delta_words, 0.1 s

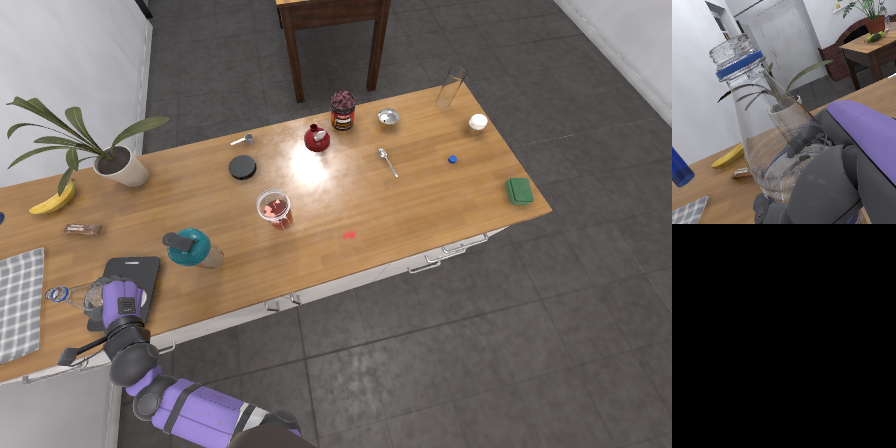R -582 602 55, -91 38 15, 11 -12 99, 27, tips 21 22 120, 20 67 121, 6 62 124, -12 69 119, -28 72 108. Base. Head 26 69. Camera 781, 0 93 36, 100 0 0

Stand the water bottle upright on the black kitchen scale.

R left 51 down 3 away 21 cw 1 close 15t500540483i501485497m500482492r500496499l501497500 E499500
